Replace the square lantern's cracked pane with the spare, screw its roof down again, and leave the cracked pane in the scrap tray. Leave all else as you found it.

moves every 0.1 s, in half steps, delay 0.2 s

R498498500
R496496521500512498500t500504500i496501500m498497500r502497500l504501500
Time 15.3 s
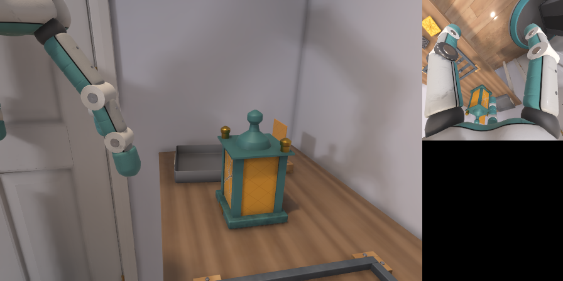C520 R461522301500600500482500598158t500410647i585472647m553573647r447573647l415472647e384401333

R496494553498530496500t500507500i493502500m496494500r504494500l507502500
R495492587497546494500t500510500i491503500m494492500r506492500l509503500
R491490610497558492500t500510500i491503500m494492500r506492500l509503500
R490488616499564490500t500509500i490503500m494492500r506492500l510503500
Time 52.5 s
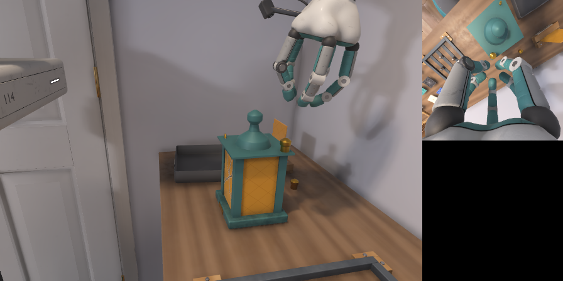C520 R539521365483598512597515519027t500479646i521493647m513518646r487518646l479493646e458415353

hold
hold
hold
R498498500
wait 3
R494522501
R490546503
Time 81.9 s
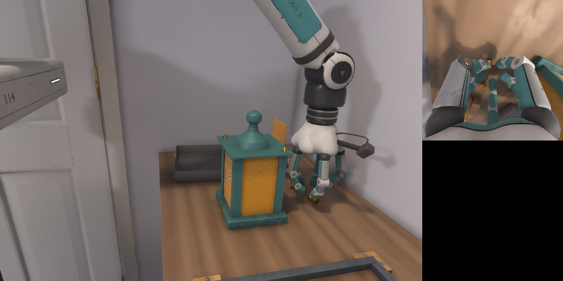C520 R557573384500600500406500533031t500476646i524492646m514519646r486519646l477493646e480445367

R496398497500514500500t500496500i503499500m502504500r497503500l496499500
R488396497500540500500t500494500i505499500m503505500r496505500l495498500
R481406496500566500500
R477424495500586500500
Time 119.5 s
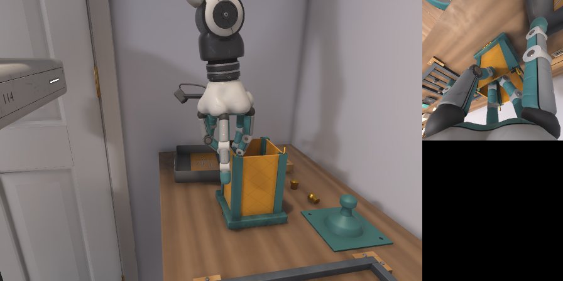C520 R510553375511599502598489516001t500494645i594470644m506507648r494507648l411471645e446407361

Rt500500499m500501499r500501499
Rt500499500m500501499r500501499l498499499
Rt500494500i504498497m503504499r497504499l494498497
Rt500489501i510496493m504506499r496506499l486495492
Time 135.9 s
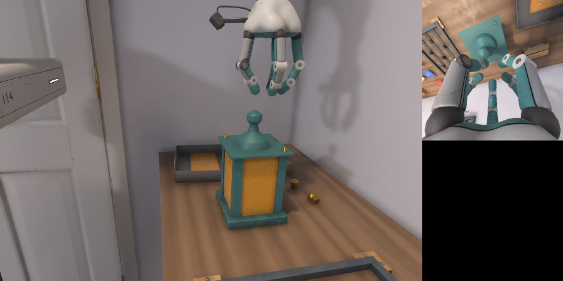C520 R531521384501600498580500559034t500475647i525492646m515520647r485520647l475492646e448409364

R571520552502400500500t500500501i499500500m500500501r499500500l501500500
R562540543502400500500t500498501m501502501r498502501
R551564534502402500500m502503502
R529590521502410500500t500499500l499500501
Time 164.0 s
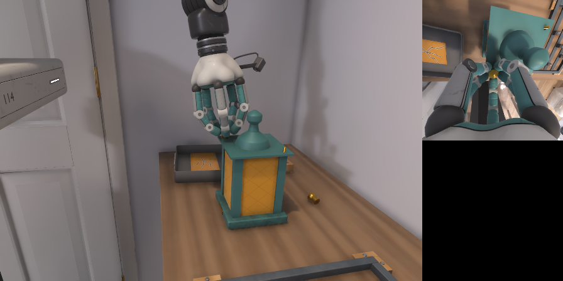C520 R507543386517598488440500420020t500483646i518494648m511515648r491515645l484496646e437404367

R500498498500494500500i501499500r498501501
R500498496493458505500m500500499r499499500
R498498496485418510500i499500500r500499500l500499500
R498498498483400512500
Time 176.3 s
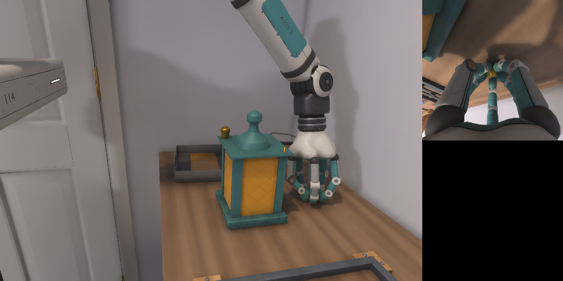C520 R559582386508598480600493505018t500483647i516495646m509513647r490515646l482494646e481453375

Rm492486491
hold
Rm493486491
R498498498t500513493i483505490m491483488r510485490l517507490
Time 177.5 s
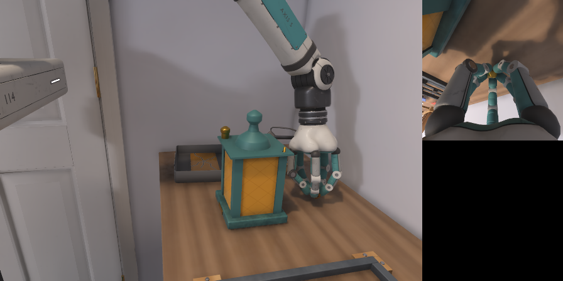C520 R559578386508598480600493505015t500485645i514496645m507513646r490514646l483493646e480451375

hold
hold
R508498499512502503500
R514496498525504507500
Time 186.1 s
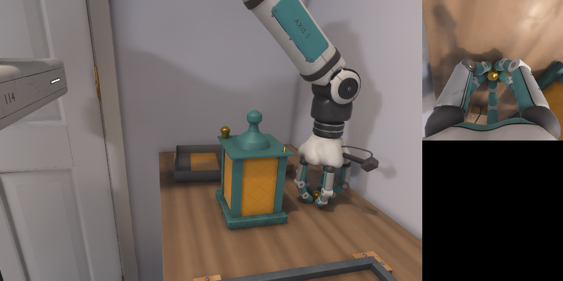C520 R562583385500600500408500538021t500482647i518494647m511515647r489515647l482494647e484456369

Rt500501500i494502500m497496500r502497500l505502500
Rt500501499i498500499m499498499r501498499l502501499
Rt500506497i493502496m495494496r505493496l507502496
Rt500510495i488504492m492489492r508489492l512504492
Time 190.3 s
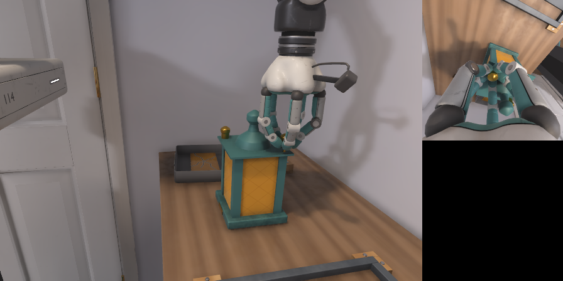C520 R535543367500600500409500542011t500487646i513496646m508511646r492511647l487496646e457414358

R498500498500522500500
hold
hold
R498500498500514500500
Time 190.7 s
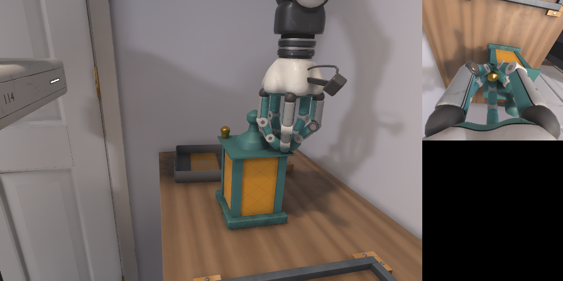C520 R535543367500600500419500559011t500487646i513496646m508511646r492511647l487496646e457415358

R498504498500526500500
R498504498500530500500
R498504498500528500500t500508496i490505494m494491494r508491493l511502494
R498500498500516500500t500503498i497502498m498497498r503497498l504501498
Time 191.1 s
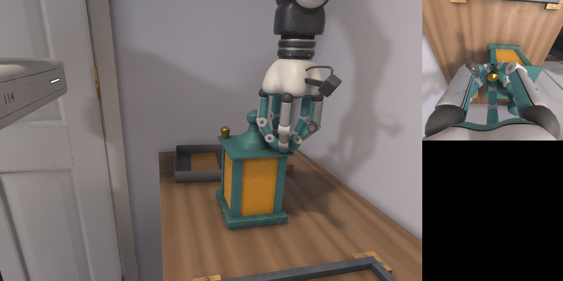C520 R535544367500600500426500567011t500487646i513496646m508511646r492511647l487496646e458415358

R498500498500506500500t500499500i501500500m500501500r500501500l499500500
hold
Rt500499500m500501500r500501500l499500500
Ri501500500r499501500
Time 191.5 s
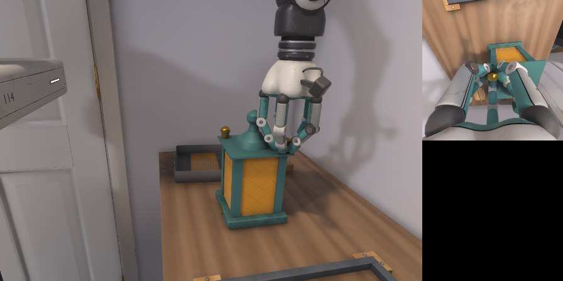C520 R535544367500600500435500576013t500486647i514495647m509512647r491512647l486495647e458415358

Rt500497500i503499500m502502500r498502500l497499500
Rt500493500i507498500m504505500r496505500l493498500
hold
Rt500496500i504499500l496499500
R500498496502500504500
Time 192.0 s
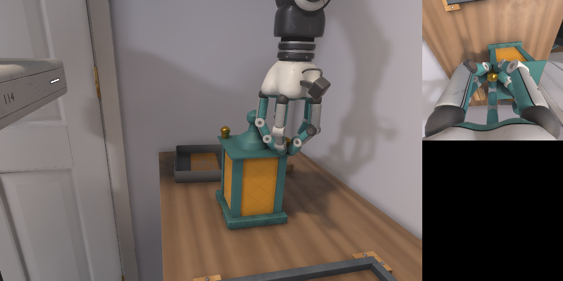C520 R535545367499600500435500576022t500480647i518494646m511515646r489515647l482494646e458415358

R500494496507500511500r500501500
R501490496514500518500t500503500i497501500m498498500r502497500l503501500
R501488496517500522500t500505500i495502500m497496500r504495500l505501500
R501490496515500520500t500505500m497496500
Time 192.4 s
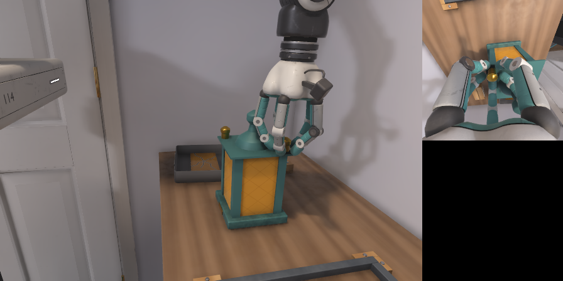C520 R534544367496600502435496576028t500478647i521493647m513518647r487518647l479493646e459416357

Rt500505500i495502500m497496500r504495500l505501500
Rt500505500i495502500m497495500r504495499l505502500
Rt500501499i498500499m499498499r502497498l502501499
Rt500505496i493502495m496494495r505492494l507503495
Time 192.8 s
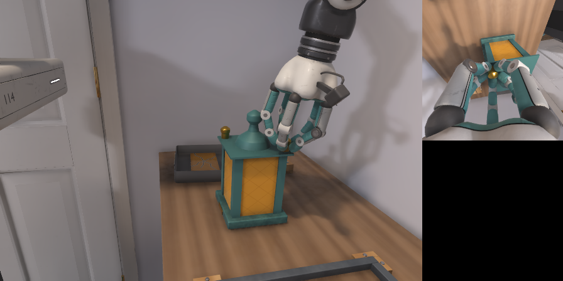C520 R535543367483598512437480575019t500483647i517495647m510515647r490514648l483494647e464420355

R498500498498516502500t500510494i487504492m492489492r509488491l513504492
R498498498491554507500t500512494i485505491m491487491r510486490l516505491
R498498498485586510500t500511494m491488492l515505491
R498496498483598512500
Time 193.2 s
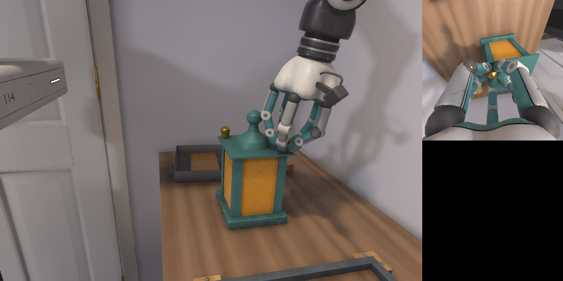C520 R535543367483598512445480581016t500484646i515495646m509513646r491513647l485495646e464420355

R498496498483602512500m491489492
R498496498481604512500l514504492
R498496496479604513500
R498496496482606514500i485506491r508487492
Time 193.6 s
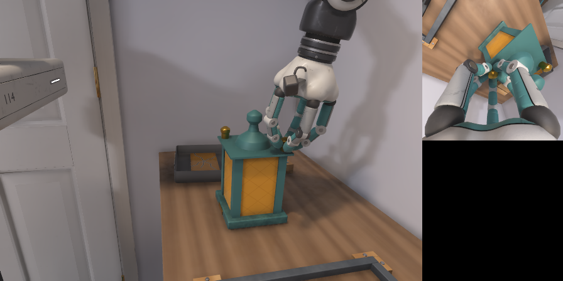C520 R535543367483598513515490598015t500484647i515494647m510512646r492513646l485495646e464420354

R498496496482606514500
R498496498482604514500
R496498499481602512500i485507490m489490492r506487493l514503492
R496498499481602512500
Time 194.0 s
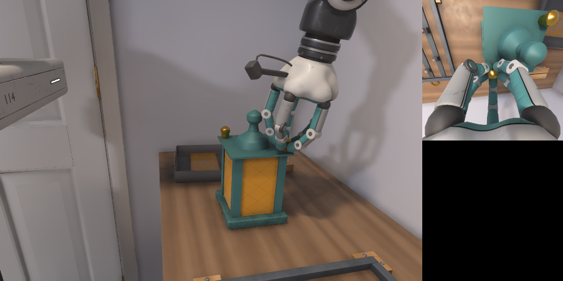C520 R535543367483598512575504566015t500484647i515494647m510512646r492513646l485495646e464420354

R498498498482604514500
R498498498482606514500m490491494
R498498496482606514500
R496498497482604514500
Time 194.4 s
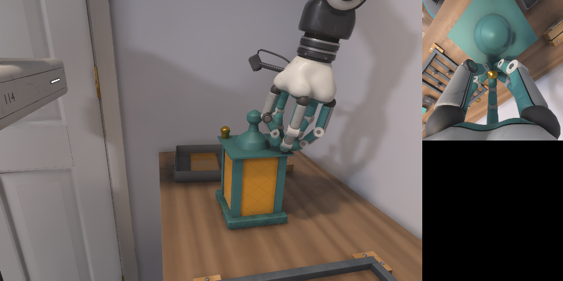C520 R535543367484598512598517495015t500484647i515495646m509512645r491512646l485494646e464420355

R496498497482602514500
R496498499482602514500t500512493i487506492m492492494r509488492
R496498499482604514500
R496498499481604512500
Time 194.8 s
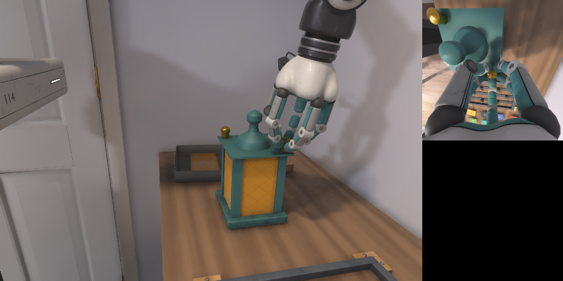C520 R535543367483598512564520426015t500484647i514495646m508512645r490512647l485494647e464420355

R496498499483602512500m493491495l516505490
R496498499484604514500
R496500499482606514500
R496500499482606514500i487504493r511487491l516506490
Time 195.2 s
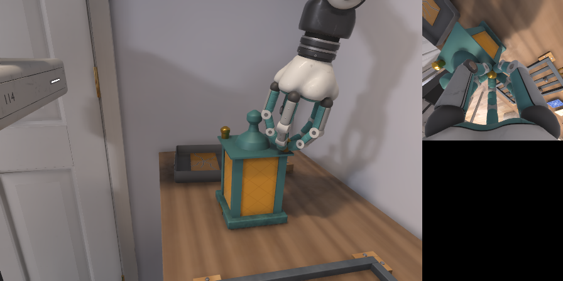C520 R535543367484598512483509402015t500484646i514496645m508513645r490512647l485494647e464420355

R496500499482604514500
R496500499484604514500
R496500499484602514500t500509495i489503494m494490494r510487491l514505491
R496500499487572510500t500504498i495501497m497495497r504494496l507502496
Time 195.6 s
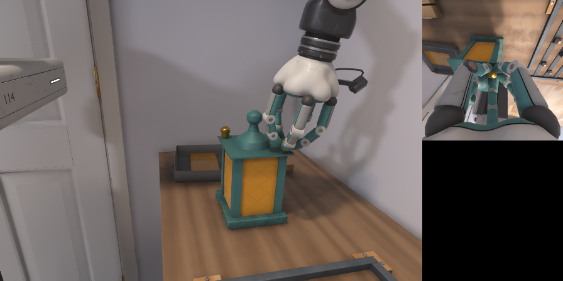C520 R535542367483598512418493443015t500485645i514496645m508513646r490513648l485495646e464420355

R496500499495532505500t500499500i499500500m499500500r499500500l500499500
Ri501500500m500500499l499499501
Rt500499500m500501499r499500500l499499500
Rt500499500r500501500l499500500
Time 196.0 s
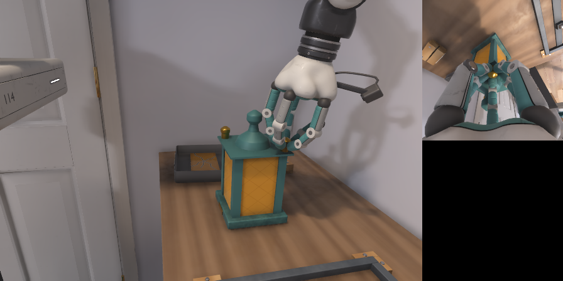C520 R535542367484598512403486482017t500485645i515496645m509514647r490514648l484495646e463420355

Rt500498500i501500500m501502500r499502500l498499500
Rt500496500i504499500m502503500r498503499l496499500
R498498498500492500500
R498498498507458495500l498499500
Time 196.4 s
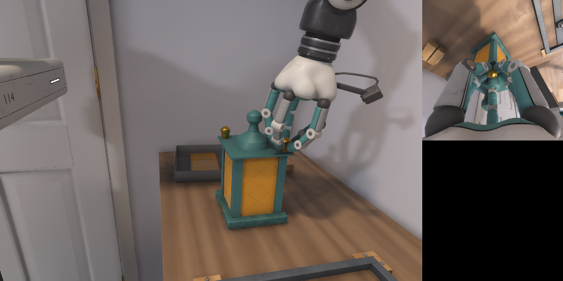C520 R535543367483598512403485483021t500482646i516495646m510515646r488515648l482494647e464420354

R498498500515420490500i501499500r499502500
R498498498519402488500i501499501m501500501
R500498498519396488500t500499501
R500498498519396488500i501499501
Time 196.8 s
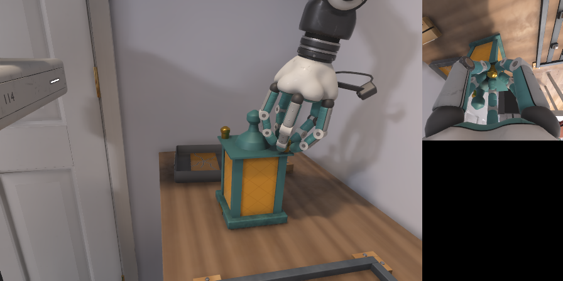C520 R535543367483598512417492445026t500479646i519494646m511518646r487518647l480493647e464420355

R498498498519396488500m501500500
R498498498519396488500r500500499
R498498498518396486500
R498498498518396486500
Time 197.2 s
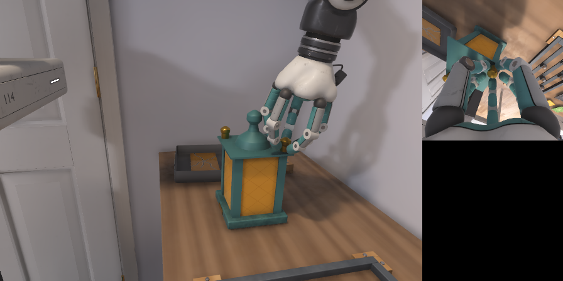C520 R535543367482598512479508403028t500478647i520493647m512518647r487518647l480493647e464420355

R498498498519394488500
R500500498519394488500
R500500498519396488500
R498498498519396488500
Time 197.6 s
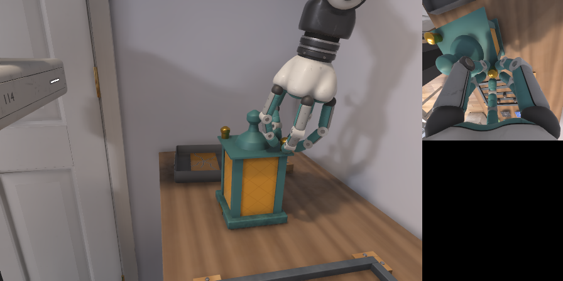C520 R535543367483598512555519418028t500478647i520493647m513518647r487518646l480493647e464420355

R498498498519396488500
R498498498519396488500
R498498500519396488500
R498498500519394488500
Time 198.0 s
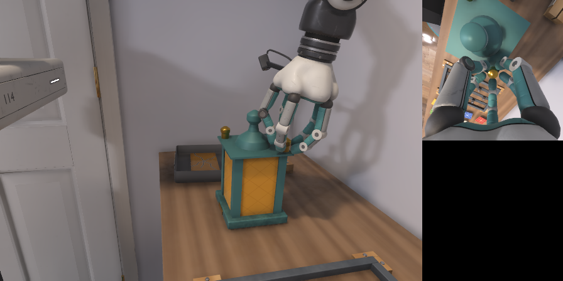C520 R535543367483598512598518493028t500478647i520493647m513518647r487518646l480493647e464420354

R498498498519394488500
R498498498519396488500
R498498498519396488500
R498498498519396488500
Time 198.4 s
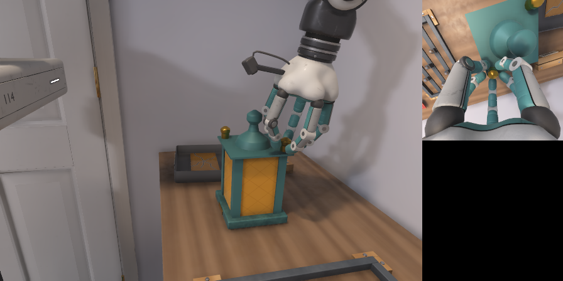C520 R535543367483598512581507559028t500478647i520493647m513518647r487518646l480493647e464420355

R498500498519396488500
R498500498518396486500
R500498498518394486500
R498498498519394488500
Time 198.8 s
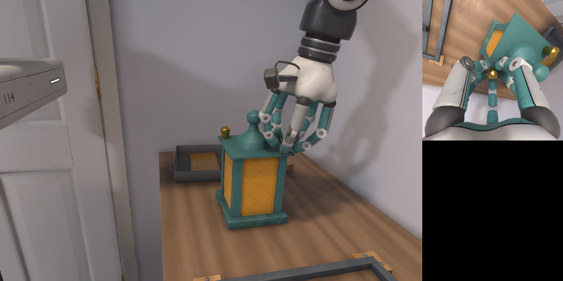C520 R535543367483598512517491598028t500478647i520493647m513518647r487518646l480493647e464420354

R498498500519396488500
R498498500519396488500l501501500
R498498498519396488500t500504500i497501500m498497500r502498500l504502500
R498498498519396488500t500505500i495502500m497496500r503497500l505502500
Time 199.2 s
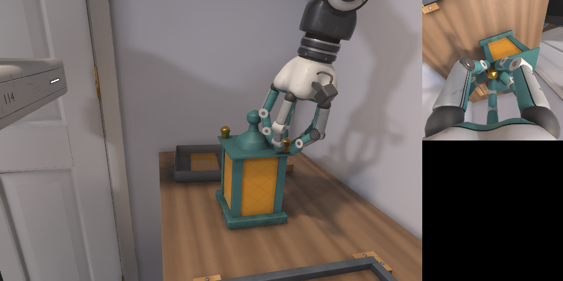C520 R535543367483598512434479572028t500478647i520493647m513518647r487518646l480493647e464420355

R500498498515418490500t500505500m497496500r503497500l505502500
R498498498507460493500t500505500i495502500m497495500r503496500l506502500
R498498498502490498500t500502500i495502500m497495500r502496500l501501499
Rt500500499i499500500m500499500r503496500
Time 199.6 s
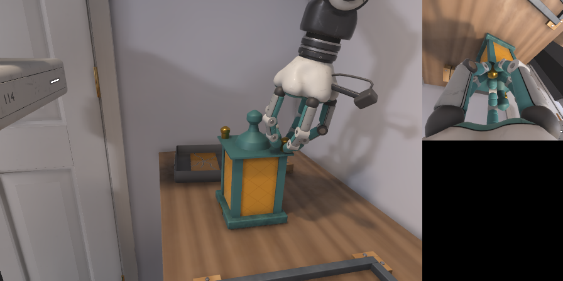C520 R535543367483598512405480524019t500483647i516495647m510514647r489515647l484494648e464420355

Rt500504498i495501497m497496497r502497498l507503497
R498500498496524502500t500509496i490503494m494491494r505493495l513505494
R498500498489564507500t500513493i484505490m490487490r508489491l518506490
R498498498483594510500m490486490r508488491l518505489
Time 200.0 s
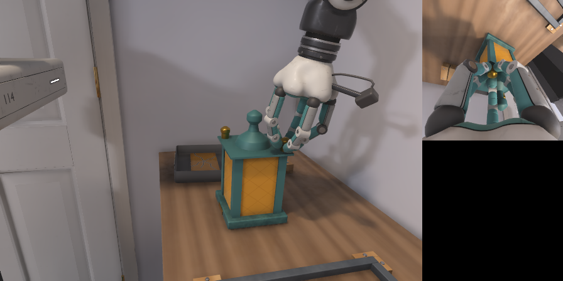C520 R535543367483598512405480525017t500483647i516495647m510513647r490514647l484495647e464420355

R498498498481604512500l518504490
R498496498481606512500i484505491l517504491
R498496498481604512500t500511494r507489493
R498496498481604512500i484506490m489487490r506489493l517503491
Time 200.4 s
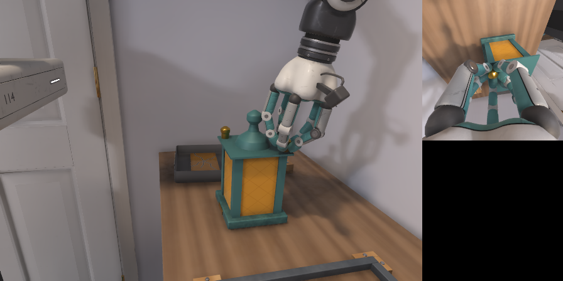C520 R535543367483598512445480581015t500485646i515495647m510512647r492513645l485496647e464420355

R498496498481604512500
R498496498482606514500
R498496498482606514500
R498496496481604512500i484507490m489488491r505490495
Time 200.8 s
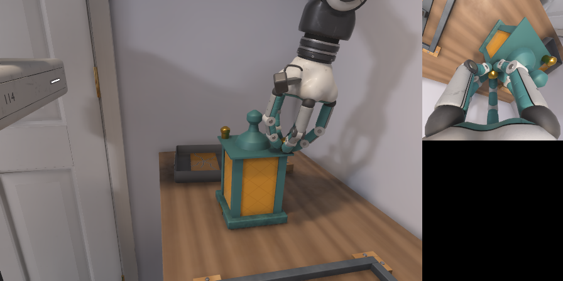C520 R535543367483598512529493595015t500484647i515495647m510512647r492513644l486495647e464420355

R498496496481604512500
R498496498482604514500
R498498498482606514500
R498498498482606514500t500513493r504491496l517503490
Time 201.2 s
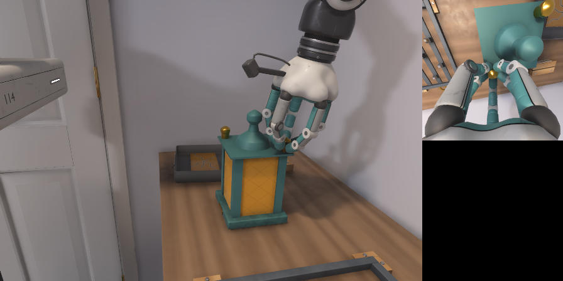C520 R535543367484598512583507556015t500484647i515495647m510512647r492513644l485495647e464420355

R496498499482604514500
R496498499482604514500
R496498499482604514500
R496500499482604514500
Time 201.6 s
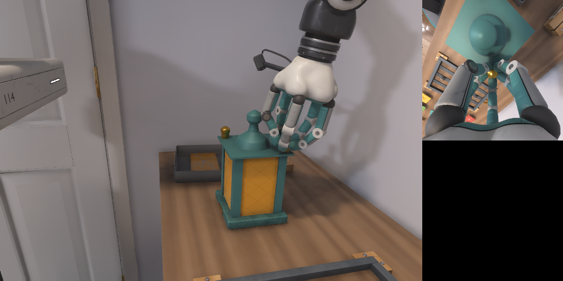C520 R535543367483598512596519480015t500484647i515495647m509512646r491512644l485494648e464420355

R496500497482606514500
R496500497482606514500
R496500499482604514500i484505490m492488492l518505489
R496500499482604514500
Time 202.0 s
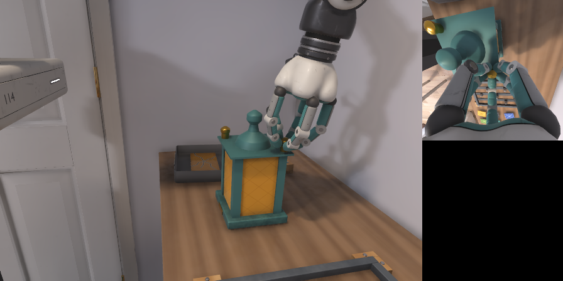C520 R535543367483598512551519416015t500484647i514496646m508512646r490512645l485493648e464420355

R496500499481604512500i485504491m493488493r508491494l518506489
R496500499481604512500
R496500499484606514500
R496500499484606514500
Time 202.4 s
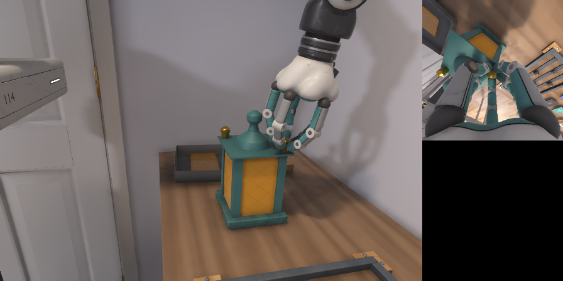C520 R535543367484598511467505406015t500485647i514496646m508513646r489513646l485494648e464420355

R496500499482604514500i486502492m493486492r509490493l519506489
R496500499482604514500
R496500499483596512500t500508496i490502495m495490494r506492495l513504493
R496500499491558507500t500502499i497501498m498497498r501497498l504501498
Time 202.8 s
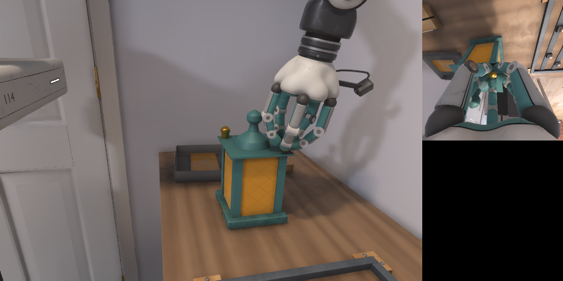C520 R535543367483598512415492448015t500486646i514497646m509513647r490514647l485494648e464420355

R496502499497520504500t500499500i499500500m499500499r499500500l499499500
Rt500499500i500500499m499500499l499499500
R496502499t500499500m500501500r499500500l499499500
Rt500499500i501500500m500501500r499501500l499499500
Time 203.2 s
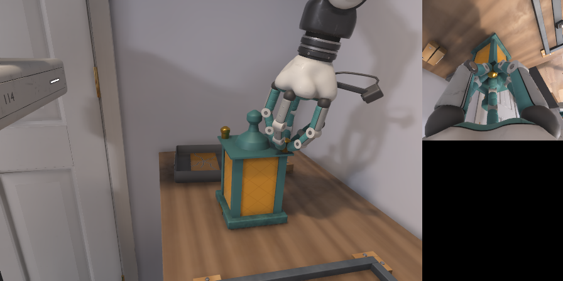C520 R535542367483598512403486483018t500484646i515496646m509514647r489515647l484494648e464420355

Rt500497500i503499500m501503500r497503500l497499500
Rt500495500i506498501m503504500r497504500l494498499
R498498498504480498500t500494500i506497501m503503500r498503500l496499499
R498498498511442493500t500497500i503498501r500501500l498500499
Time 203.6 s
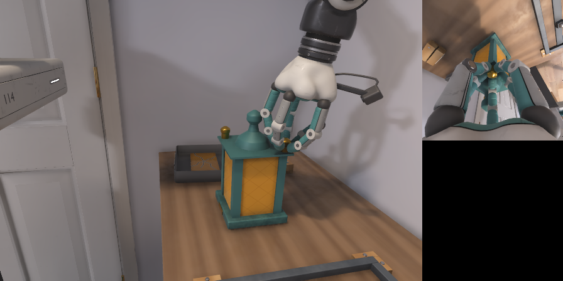C520 R535543367483598512403485482022t500482647i517495646m510516647r488516647l482493648e464420355

R498498498517412488500m501500500
R498498498519398488500
R500498500519396488500
R500498500519396488500
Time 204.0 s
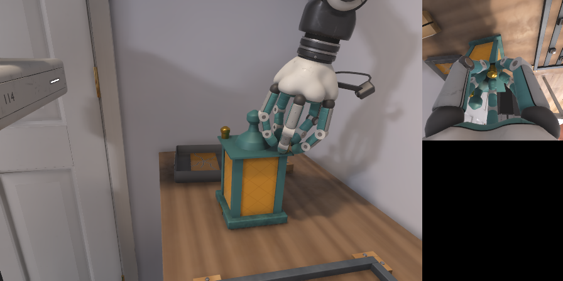C520 R535543367483598512421494439029t500477647i521493647m512518647r487518647l479493647e464420354

R498498498519396488500
R498498498519396488500
R498498498519396488500
R498498498519394488500
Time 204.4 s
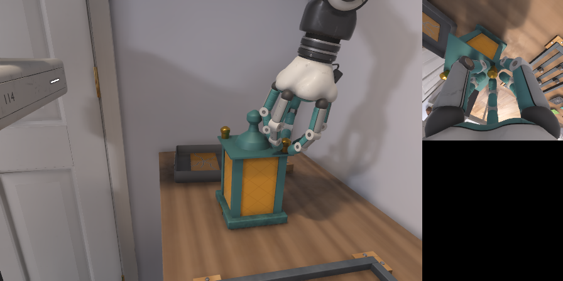C520 R535543367483598512487510401028t500477647i521493647m513518647r487518647l479493647e464420355

R498498498519394488500
R498498498519396488500
R498498498521396487500
R500500498521396487500
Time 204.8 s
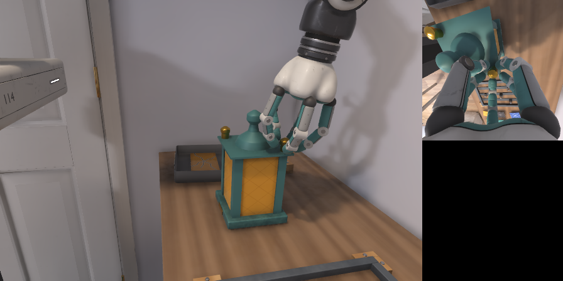C520 R535543367483598512561520423028t500477647i521493647m513518647r487518647l479493647e464420355

R500500498519396488500
R498498498518396486500
R498498498518396486500
R498498498519394488500
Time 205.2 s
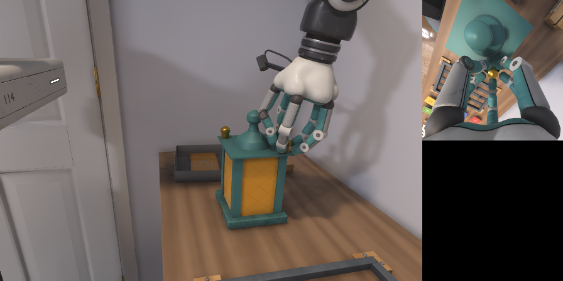C520 R535543367483598512598518491028t500477647i521493647m513518647r487518647l479493647e464421355

R498498500519394488500
R498498500519396488500
R498498498519396488500
R498498498519396488500
